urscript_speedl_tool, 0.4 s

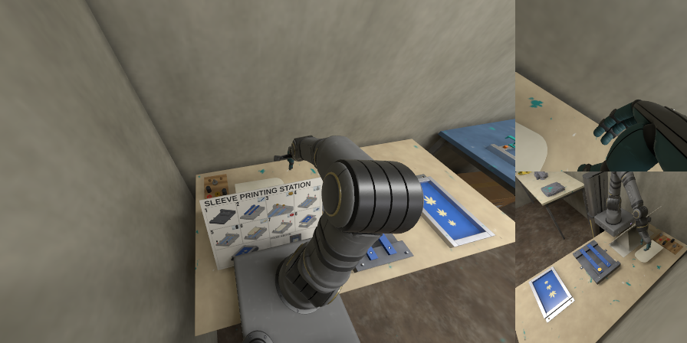R 137 535 491, 0 100 0, 10 0 100, 36, tips 12 15 104, 18 63 105, 3 63 105. Base. Camera 736, 0 77 64, 100 0 0

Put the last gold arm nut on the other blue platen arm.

speedl(in_tool([0.274, -0.025, 0.046, 0.00, -0.01, -0.79]), a=5)
rq_move(141)
set_thumb([0.000, 0.000, 0.000])
set_index([0.000, 0.000, 0.000])
set_middle([0.000, 0.000, 0.000])
set_base([0.000, 0.000, 0.000])
